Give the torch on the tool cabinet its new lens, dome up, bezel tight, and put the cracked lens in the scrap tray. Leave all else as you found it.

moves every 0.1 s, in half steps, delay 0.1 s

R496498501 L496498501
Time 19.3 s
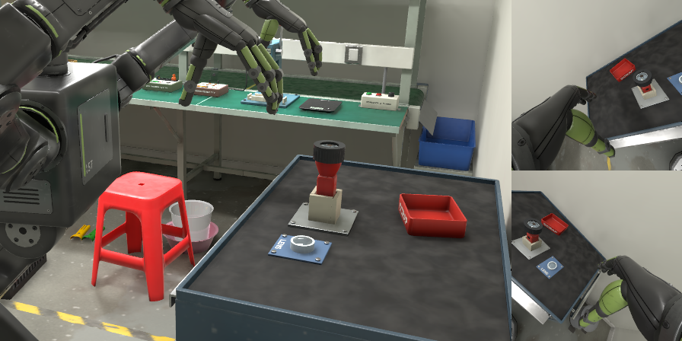C520 R495546448499600500599501489096t515488623i521606624m504606625r487607622l472604602e430535398 L519551546499600500401499510096t515512623i521394624m504394625r487393622l472396602e476531618

B501504494
B502513480
L499498504 B505525462
B508536448
B509541440
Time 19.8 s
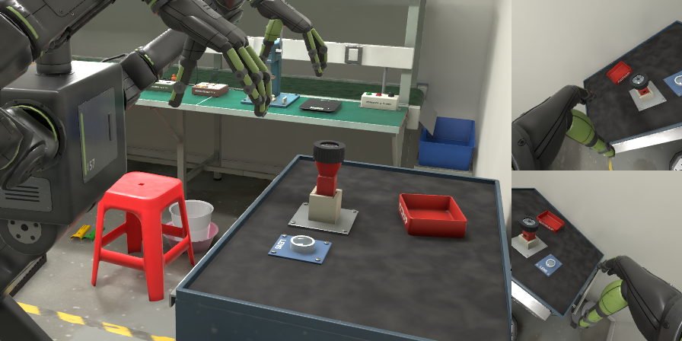C520 R491546447499600501598501481096t515488623i521606624m504606625r487607622l472604602e424535402 L522551543499600500402499518096t515512623i521394624m504394625r487393622l472396602e483531619

R504496509 B509541440
B508535448
B506525462
B502512481
hold
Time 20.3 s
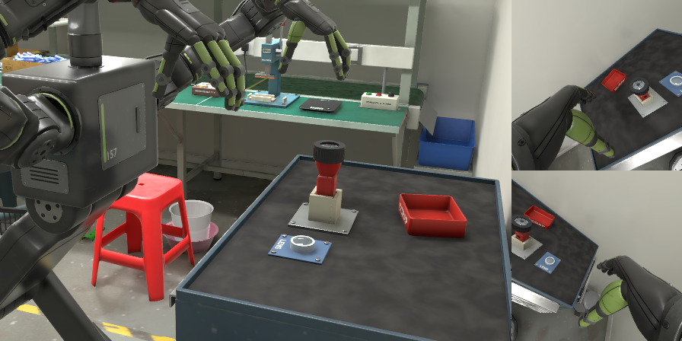C520 R484545452499600500593501464096t515488623i521606624m504606625r487607622l472604602e408535419 L532551541499600500407499536096t515512623i521394624m504394625r487393622l472396602e508531620

hold
hold
hold
hold
hold
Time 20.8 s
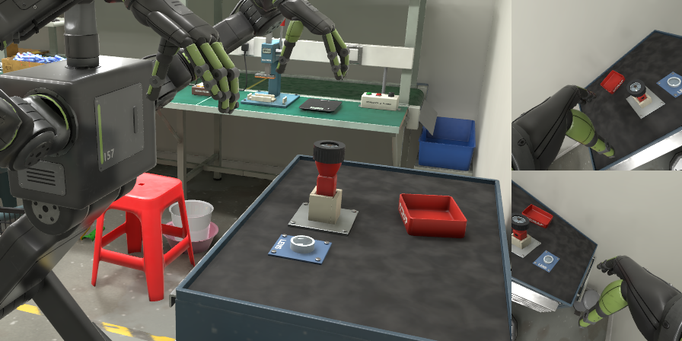C520 R482545451499600501593501464096t515488623i521606624m504606625r487607622l472604602e407535420 L531551539499600500407499536096t515512623i521394624m504394625r487393622l472396602e508531620

hold
hold
hold
hold
Ri501500500r500487501l500497502
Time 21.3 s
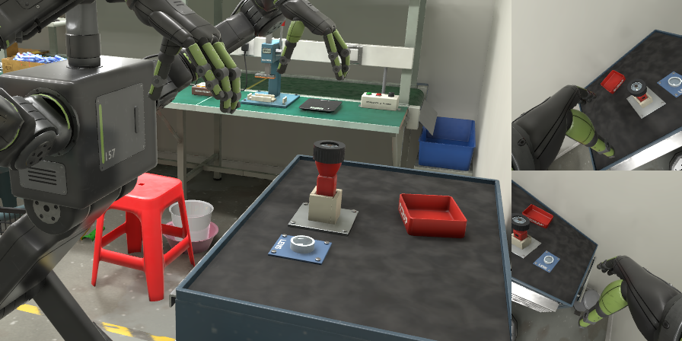C520 R483545451499600501593501464096t515488623i521606624m504606625r487607622l472604602e407535420 L531551539499600500407499536096t515512623i521394624m504394625r487393622l472396602e509531620

Ri502500500m501500500r500460494l502476507
Ri502500500m502500500r502439468l506444494
Rm502500500r503449451l507439465
Rr502476453l504462454
Rr501496474l501490464
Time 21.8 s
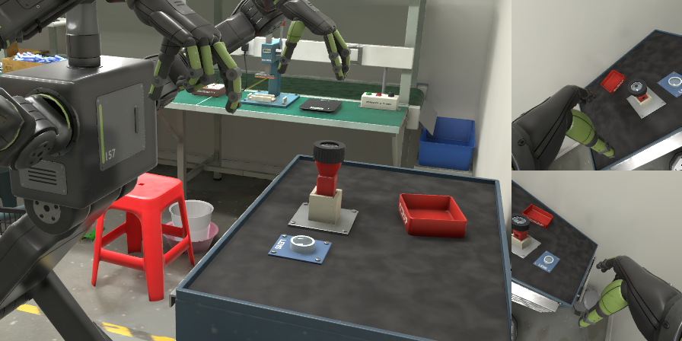C520 R483545451499600501593501464096t515488623i523606624m506606625r490541583l478540585e407535420 L531551540499600500407499536096t515512623i521394624m504394625r487393622l472396602e509531620

Rl500500488
Rr500500498l501500497
Rr500500499l501500498 L499498506499502498500
Rl501500498 L501498512499506498500
Rl501501499 L507498524501512497500
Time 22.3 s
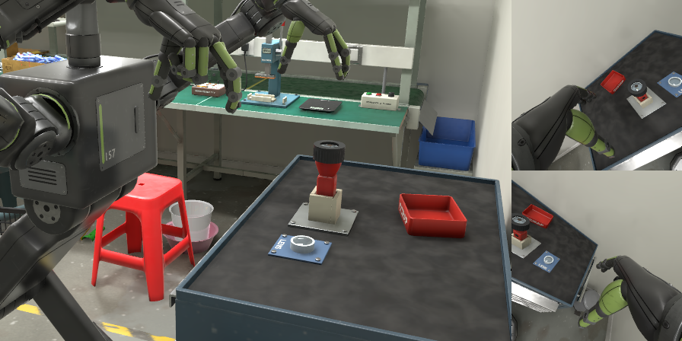C520 R483545451499600501593501464096t515488623i523606624m506606625r490540566l479538561e407535420 L532551540500600500407500537096t515512623i521394624m504394625r487393622l472396602e509531621

Rl500501499 L510498537501520497500
L514500546499526498500
L517498554499530498500
L519498557499532498500
L521498559499534498500
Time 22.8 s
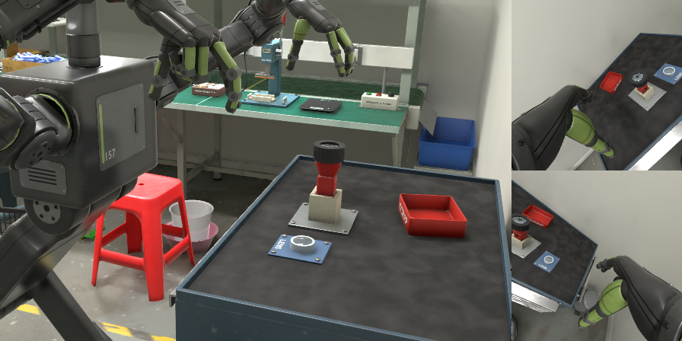C520 R483545451499600501593501464096t515488623i523606624m506606625r490540566l479539560e407535420 L536551551502600499417502556096t515512623i521394624m504394625r487393622l472396602e507538631

L517498554499532498500
L514498546499528498500
L510498532500520500500
L505498521500512500500
L502498511500506500500
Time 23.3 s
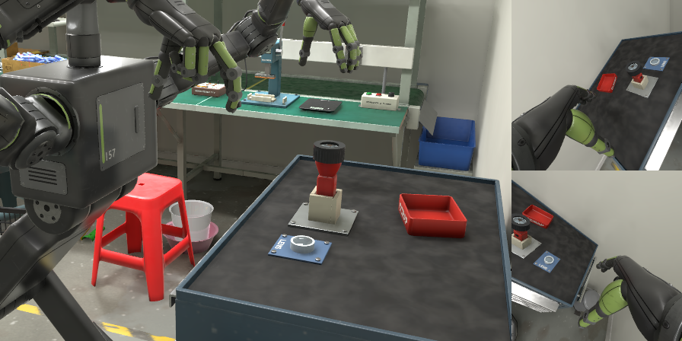C520 R483545451499600501593501464096t515488623i523606624m506606625r490540566l479539560e407535420 L540551562502600498433503575096t515512623i521394624m504394625r487393622l472396602e504547640

hold
hold
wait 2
L496498501
L494496502
hold
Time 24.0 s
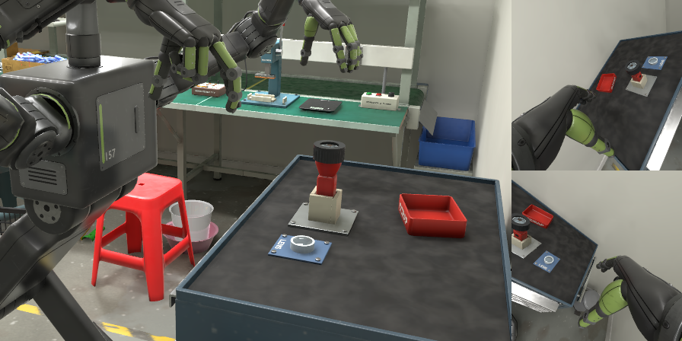C520 R483545451499600501593501464096t515488623i523606624m506606625r490540566l479539560e407535420 L540551563502600498435503576096t515512623i521394624m504394625r487393622l472396602e504547641

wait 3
R501500504502500499500
R504502509504500499500
R510504518510498500500
R515506526516498499500
R521508534523500499500
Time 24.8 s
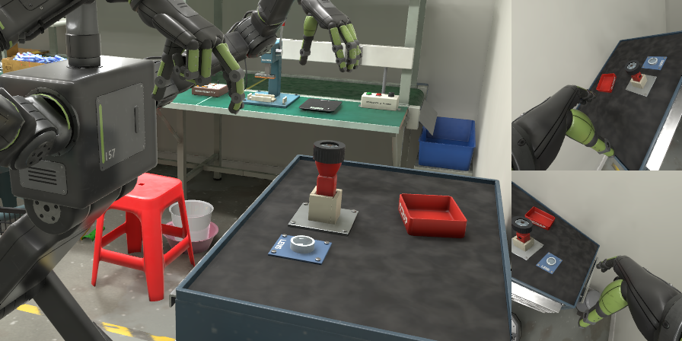C520 R484546453499600504593502464096t515488623i523606624m506606625r490540566l479539560e408535420 L540551563502600498435503576096t515512623i521394624m504394625r487393622l472396602e504547641

R527510542529500500500e513498501
R529510550533500499500
R532508558539502500500
R535508566546504503500
R540504572553506503500e527504501
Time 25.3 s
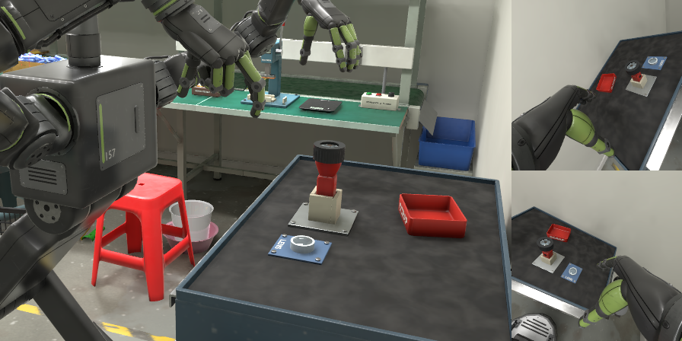C520 R492549466499595531593512466096t515488623i523606624m506606625r490540566l479539560e413535420 L540551563502600498435503576096t515512623i521394624m504394625r487393622l472396602e504547641

R540500577559510505500e527502504
R542492583564514509500e531504503
R545484583569516513500e537508504
R546474582576520519500e538508506
R550466580582524524500e541510506 Le497496502
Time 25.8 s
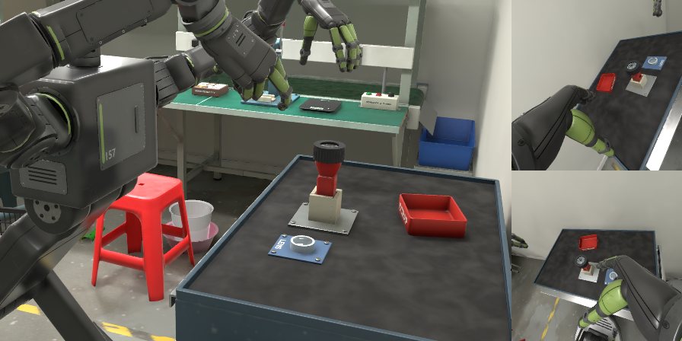C520 R504547489499564577588537470096t515488623i523606624m506606625r490540566l479539560e422536421 L540551563502600498435503576096t515512623i521394624m504394625r487393622l472396602e504547641

R552456576585528529500e542508508
R553448568587530535500e543508510
R555444559589530541500e542506512
R554442550589530546500
R554444543590528550500
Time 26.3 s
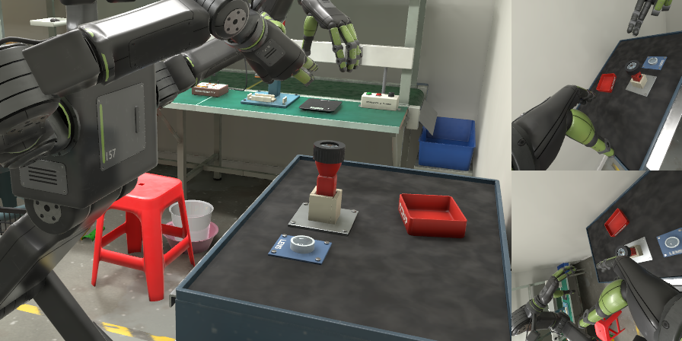C520 R519533509514494599565576496096t515488623i523606624m506606625r490540566l479539560e433538424 L540551563502600498435503576096t515512623i521394624m504394625r487393622l472396602e504547642

R551446536590526555500
R550454527588522558500
R548462521589520560500
R547472516589518563500
R546482515590516565500
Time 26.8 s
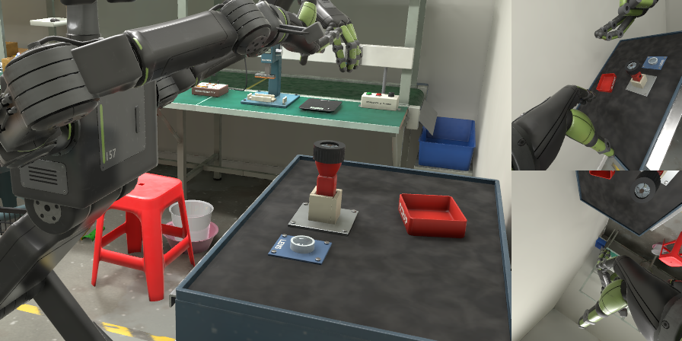C520 R535518517554442562525581554096t515488623i523606624m506606625r490540566l479539560e443538429 L540551563502600498435503576096t515512623i521394624m504394625r487393622l472396602e504547642

R544490511592514563500
R543500510592512563500e538504527
R539508507592512563500e536496531
R534512508596514563500e535494534
R530522509595516561500e534494535
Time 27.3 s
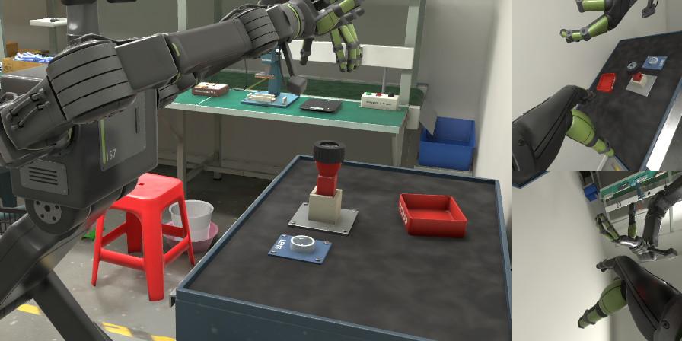C520 R550518518591460506502520598096t515488623i523606624m506606625r490540566l479539560e453538436 L540551563502600498435503576096t515512623i521394624m504394625r487393622l472396602e504547642

R528528510595518558500e533490541
R521528510594520552500e529486543
R515528511591524549500e526482545
R510528510589528546500e525478551
R504528509586534541500e522474553
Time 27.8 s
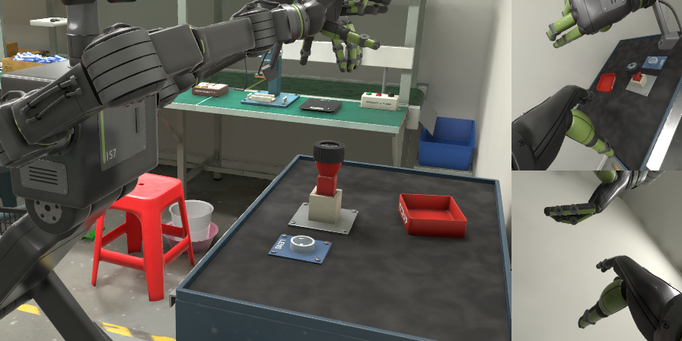C520 R557528520596521480529445578096t515488623i523606624m506606625r490540566l479539560e461534447 L540551563502600498435503576096t515512623i521394624m504394625r487393622l472396602e504547642

R497530507582540536500e519474557
R492530503579546531500e514472560
R488534493574552527500e513472561
R484534484569560523500e511474563
R480538475563566522500e511478565
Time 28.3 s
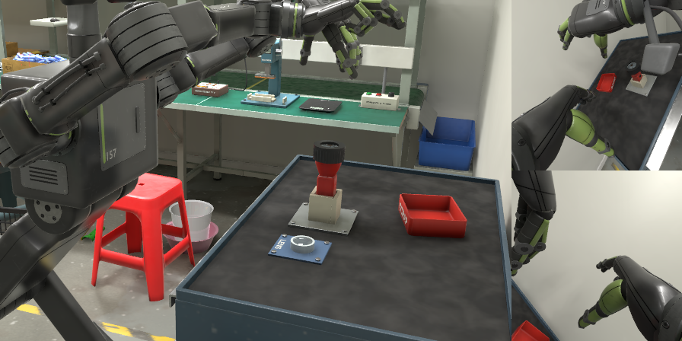C520 R557539522572566481568427506096t515488623i523606624m506606625r490540566l479539560e466527462 L540551563502600498435503576096t515512623i521394624m504394625r487393622l472396602e504547641

R478542464555570523500e511486563
R478542457546570524500e509492556
R477542455537566526500e512498550
R476536458530558526500e511502541
R477532463524550525500e511504534
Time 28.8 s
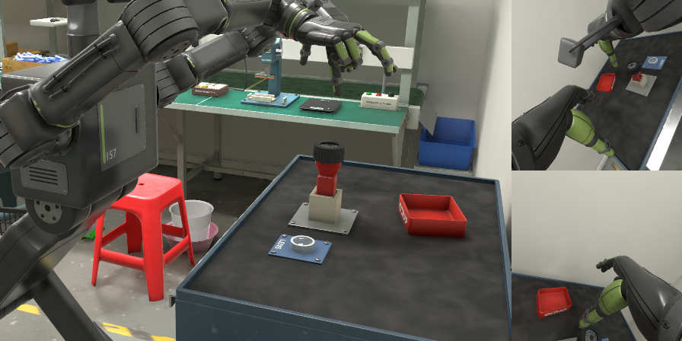C520 R551552513542589482561457433096t515488623i523606624m506606625r490540566l479539560e468524476 L540551563502600498435503576096t515512623i521394624m504394625r487393622l472396602e504547641

R477526470521542524500e510506529
R476522475519538521500e510508525
R476518482518532519500e509508523
R477514487515528519500e507508522
R479510490513524515500e506506520
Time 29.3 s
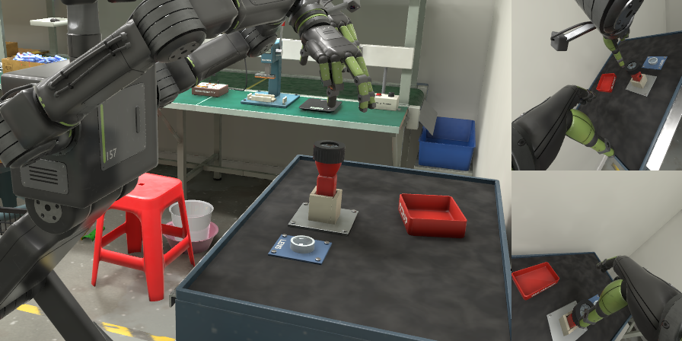C520 R544559506516598489536484408096t515488623i523606624m506606625r490540566l479539560e470525483 L540551563502600498435503576096t515512623i521394624m504394625r487393622l472396602e504547641

R481508494512520514500e507506517
R483506497511516512500e506506515
R484504498508514509500e505506514
R486502497506512505500e504506509
R490500500505508504500e503504508
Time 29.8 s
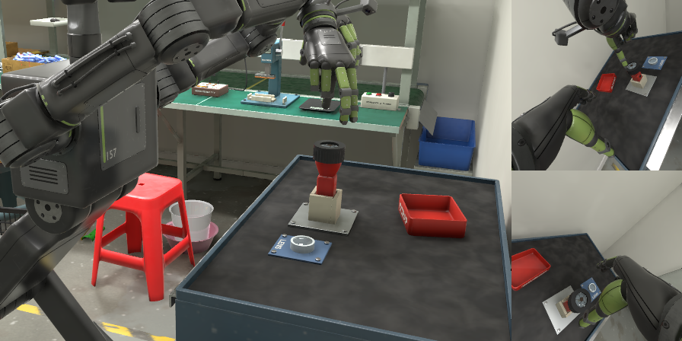C520 R539562505502600498520497402096t515488623i523606624m506606625r490540566l479539560e472526486 L540551563502600498435503576096t515512623i521394624m504394625r487393622l472396602e504547641

hold
R496498498501502502500
hold
hold
hold
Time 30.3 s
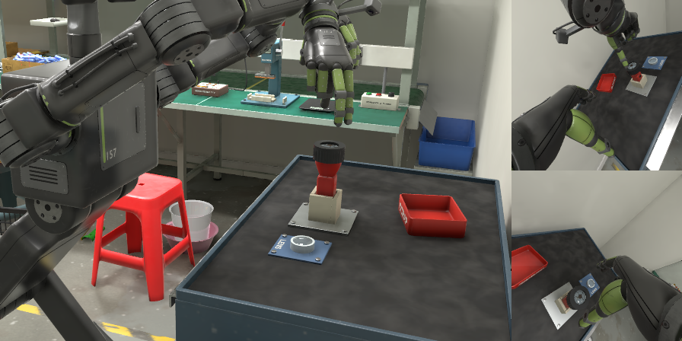C520 R538562505500600500515500401096t515488623i523606624m506606625r490540566l479539560e472527487 L540551563502600498435503576096t515512623i521394624m504394625r487393622l472396602e504546641

hold
R494498499
R493496497
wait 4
Lr500504501
Li501500500m501500500r500524499l501512505
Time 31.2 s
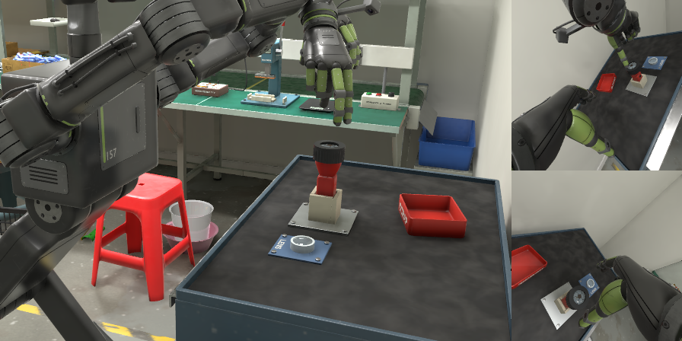C520 R538562505500600500516500401096t515488623i523606624m506606625r490540566l479539560e472527487 L540551563502600498435503576096t515512623i521394624m504394625r487393622l472396602e504546641

Li502500500m502500500r501558481l504543504
Li502500500r502559455l507563480
Lr503538450l506550456
Lr501511465l503522458
Lr501501486l500502476
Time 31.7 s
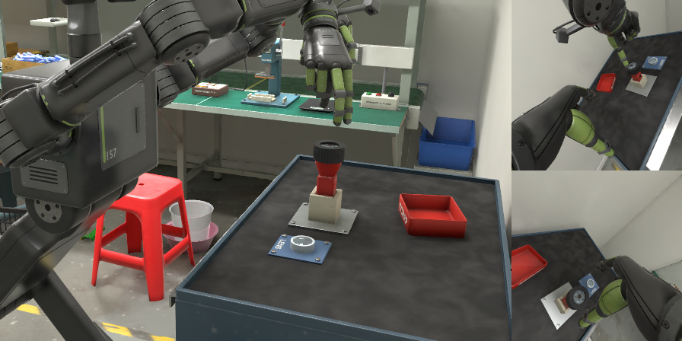C520 R538562505500600500516500401096t515488623i523606624m506606625r490540566l479539560e472527487 L540551563502600498435503576096t515512623i523394624m506394625r490460575l479462575e504546641

Ll500499494
R496500498t500508501i500489501m500492500 Lr500500498l501500498
R494504499t500512501i500485501m500488500 Ll501500498
R496512501t500513501i501487500m500488500
R496526505t500512500i501496500m500488500
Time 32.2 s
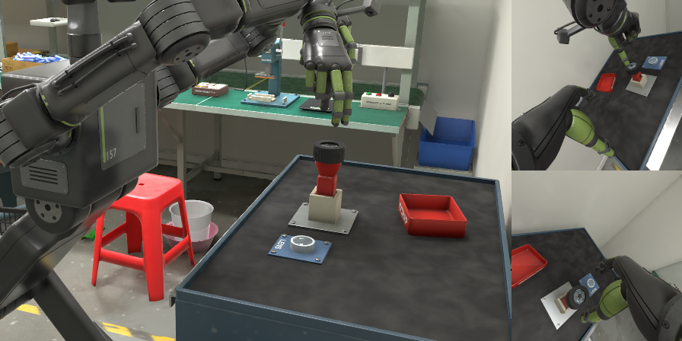C520 R538563505500600500516500401083t515497624i523593625m506597625r490540566l479539560e472527486 L540551563502600498435503576096t515512623i523394624m506394625r490460567l479462561e504546641

R496538508t500506500i500496500m500495500 Ll500499499
R496546508t500505500m500495500 Lr500499500
R496550505t500504500m500499500
R497546502t500501500e508514494
R496540501i500499500m500498500
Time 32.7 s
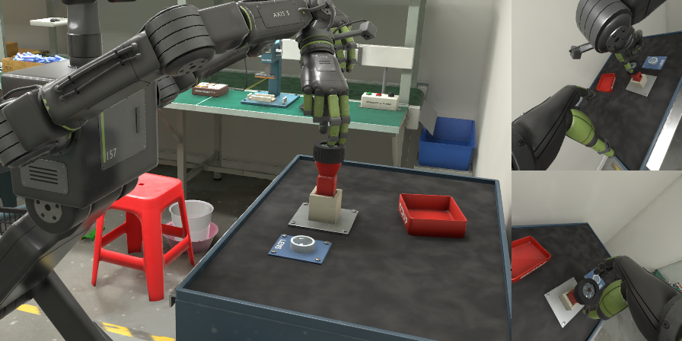C520 R538575507500600500516500401066t515507624i523587625m506588625r490540566l479539560e474531484 L540551563502600498435503576096t515512623i523394624m506394625r490460566l479461560e504547641

R494524499
R496514498m500499500
R497504499e504512499
R497500499
hold
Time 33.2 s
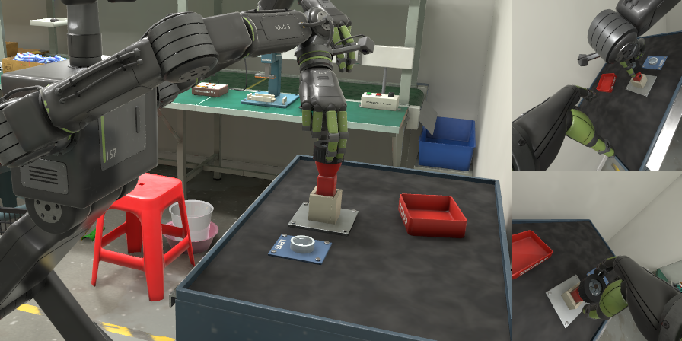C520 R537580508500600500515500401065t515507624i523587625m506587625r490540566l479539560e475533482 L540551563502600498435503576096t515512623i523394624m506394625r490460566l479461560e504547641

hold
Rt500508500i500492500m500492500
Rt500504500i500498500m500498500
R497498499500498500500t501516499i500493500m500493499r500500498l500501498
Rt500504500i500495500m500495500r500499500l501500500
R499498498500498500500t500499500r500500501
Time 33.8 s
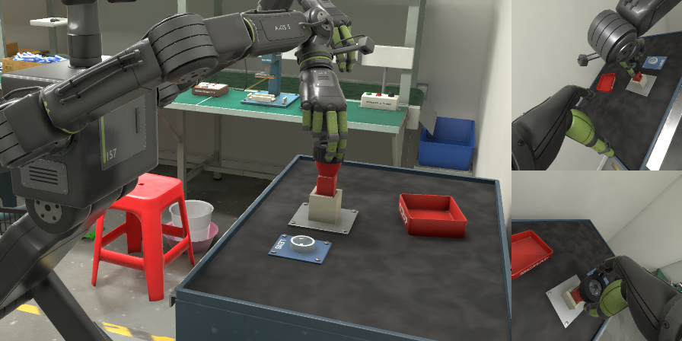C520 R537580508500600500516500401054t515513624i523582625m506583625r490541566l479539559e475533482 L540551563502600498435503576096t515512623i523394624m506394625r490460566l479461560e504547641

Rt500507500i500496500m500497500r500500501
R496498498500498500500t501524496i499491499m500493498r500501498l500500498
R496498498500496500500t503538490i499486498m500487496r500500497
R497498499500492500500i499484497m500485495r500500497l501500497
R496498498500488500500i499482497m500484496r500500497l501500497
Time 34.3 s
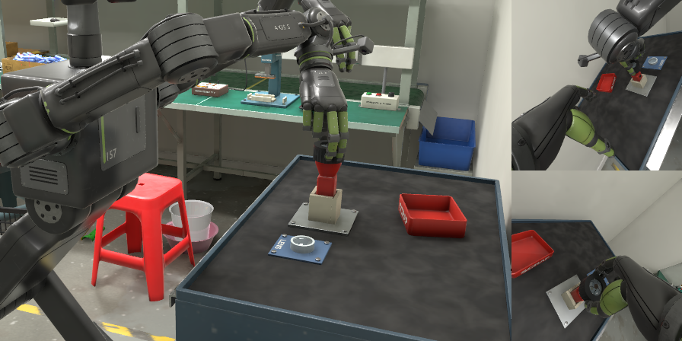C520 R537580508499600500518500402048t515516624i524580626m506579625r490541564l479539558e475533482 L540551563502600498435503576096t515512623i523394624m506394625r490460566l479461560e504547641

R496498498500478500500t502530492i499483497m500485496r500500497
R498498497500468500500t500527493i499485498m500487497r500500497l500500498
R501498497500454500500t498524495i499487499m500490498r500500497l500500498
R501498497500438500500t497521496i499489499m501492499l500500498
R499498498500420500500t497519497i500490499m501493499r500501497l500501498e475494428
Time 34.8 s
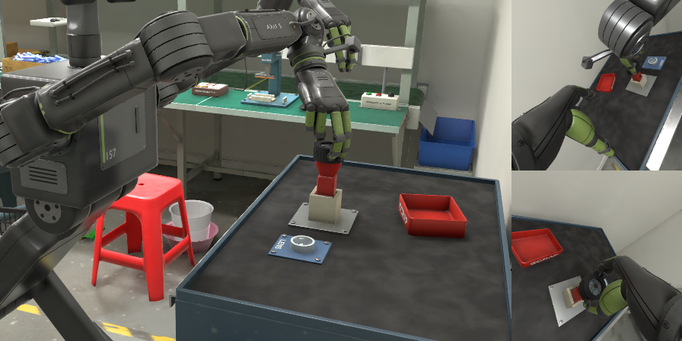C520 R537580508499600500541500409048t518516625i523580625m505578625r490540560l479539554e473532475 L540551563502600498435503576096t515512623i523394624m506394625r490460566l479461560e504547641

R499500498500406500500t498517497i500491499l500501498
R499500498500400500500t500517497m500493498
R497500499501400502500i499492499r499501499l500501499e473530417
R497500499501400502500t501518497i499491499
R497500499500398500500t502521496i499490499m500491498r500501499l500501499
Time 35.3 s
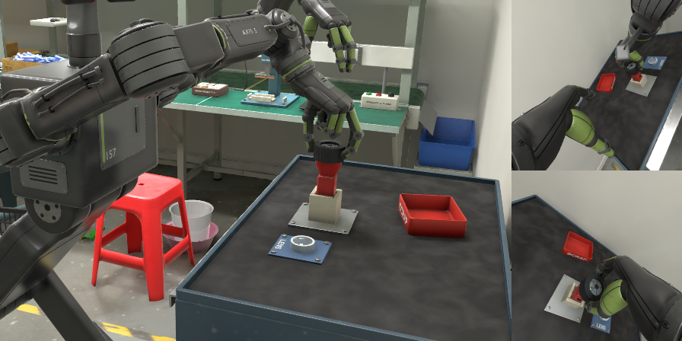C520 R537580508500600500595500469049t514516624i524580626m506579625r490541557l479540552e466535454 L540551563502600498435503576096t515512623i523394624m506394625r490460566l479461560e504547641

R497502499500400500500t502522496i499489499r500501499l500501499e489552449
R497502499499400503500r500502499
R497502499499400503500
R496502501499400503500m500490498
R496502501498398501500t502522496
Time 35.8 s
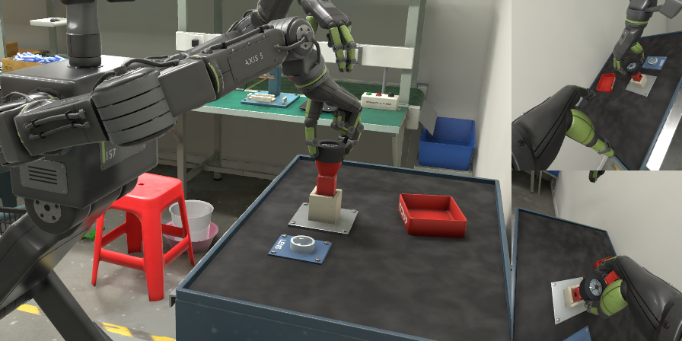C520 R538579507500600500582500557049t515516624i524580626m506579625r490543556l478542551e465548442 L540551563502600498435503576096t515512623i523394624m506394625r490460566l479461560e504547642

R496502501499398503500
R496502501499404503500
R494502502499414503500
R492502503499446503500e529494553
R494502502499478503500
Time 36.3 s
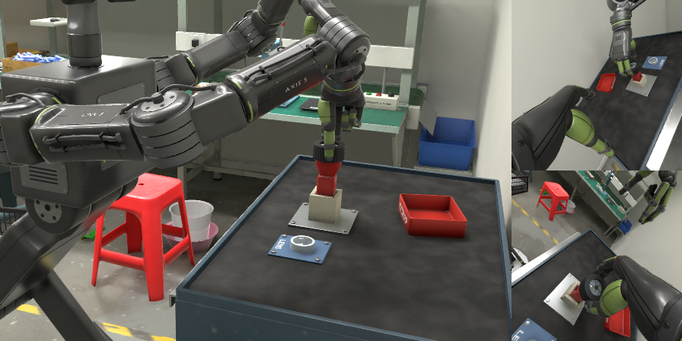C520 R538579507501600501509499600048t515516624i524580626m506579625r490543556l478542551e475557454 L540551563502600498435503576096t515512623i523394624m506394625r490460566l479461560e503547642

hold
hold
R496502501t502516498i499492499m500493499
R498502501498502501500t501505500i500497500m500498500
Rt500499500i500501500m500501500
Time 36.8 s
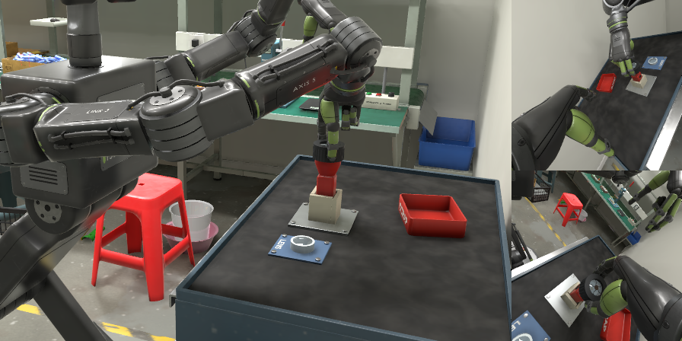C520 R538579508501600501500499600049t515516624i524580626m506579625r490543556l478542551e476556457 L540551563502600498435503576096t515512623i523394624m506394625r490460566l479461560e504547642

Rt500497500i500504500m500503500
Rt500496500i500506500m500505500
R496500501t500493500i500507500m500507500r500498504l500499504
Ri500503500m500504500r500499503l500499503
Rt500497500r500498507l501498506
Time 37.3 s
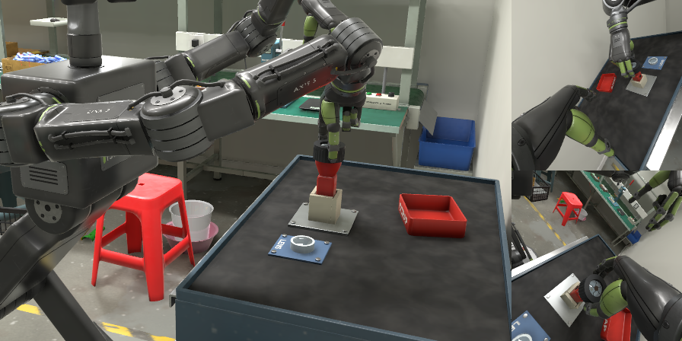C520 R538580508500600501501499600060t515510625i524586626m506584625r490543557l478541551e476556457 L540551563502600498435503576096t515512623i523394624m506394625r490460566l479461560e504547642

R494496499498504501500i500499500r500499504l501499502
R494498499500524500500t500501500r500500504l501498503
R495498496500548500500r500500502l501499503
R494500495499578498500r500500502
R493498497501598497500r500500502e452474436
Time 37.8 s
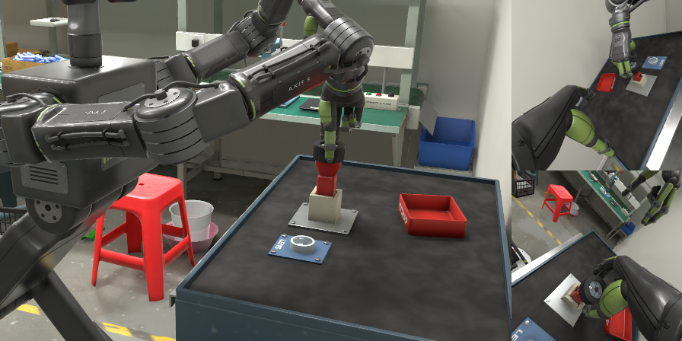C520 R538580508500600500518500598064t515507625i524586626m506586625r490541563l479539557e474556452 L540551564502600498435503576096t515512623i523394624m506394625r490460566l479461560e504547642

R494496499503602498500r500500502
R496496501503600498500r500499501l500501501
R498496501502598499500r500499501
R498496501502600499500
R498498501502602499500e501436540
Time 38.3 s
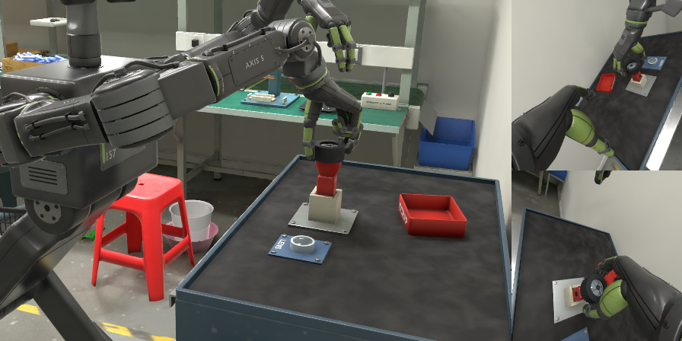C520 R537580507500600500588500547063t515508625i524586626m506586625r490540566l479539559e464546442 L540551563502600498435503576096t515512623i523394624m506394625r490460566l479461560e503547642

R498498501502608499500
R500496500502608499500
R499496498502608499500e528460590
R499496498501610497500
R497496499499610498500
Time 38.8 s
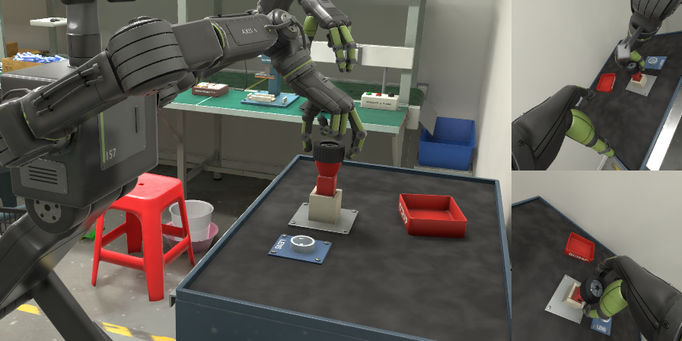C520 R538580508500600500589500454063t515508625i524586626m506586625r490540566l479539560e467532458 L540551563502600498435503576096t515512623i523394624m506394625r490460566l479461560e504547642

R496496501500608500500e545520598
R496498501503602501500
R496500501503572501500
R497498499500532500500
R494498499
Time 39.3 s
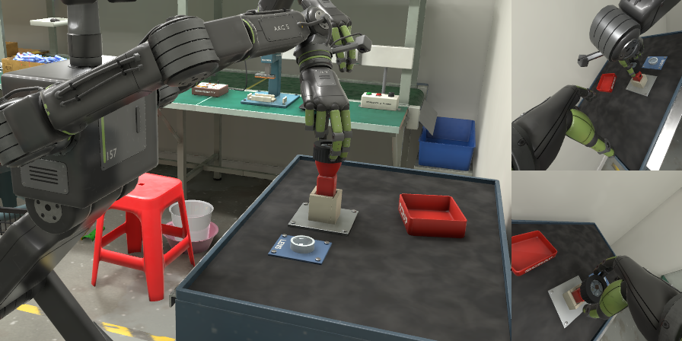C520 R538580508500600500519500402063t515508625i524586626m506586625r490540566l479539560e476535481 L540551564502600498435503576096t515512623i523394624m506394625r490460566l479461560e504547641

hold
R496498498500500500500m500499500
Rt500511500i500489500m500490500
R500500500500498500500t500504500i500498500m500498500r500500499
R497498499500496500500t500503500i500497500m500496500r499500500
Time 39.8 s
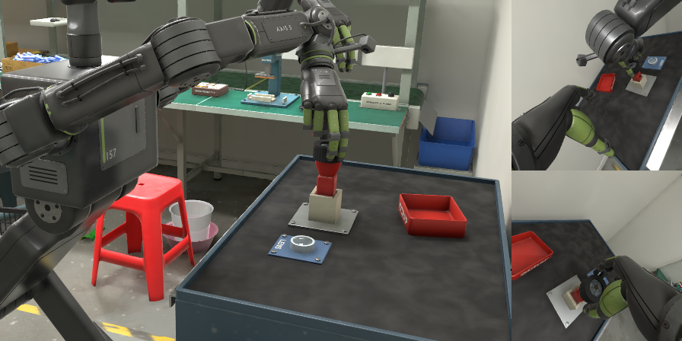C520 R538580508500600500515500401059t515510625i524584626m506583625r490540566l479539560e476535482 L540551563502600498435503576096t515512623i523394624m506394625r490460566l479461560e504546641

R496498498500494500500i500498500
R496498498500488500500t501507499i499493499m500494499r500500499l500500499
R497498499500478500500t501514498i499491499m500492498r501500497l500500497
R496498498500452500500t501517498i499491499m500491498
R496498498500418500500t500516498r500500497l501500497e474486426
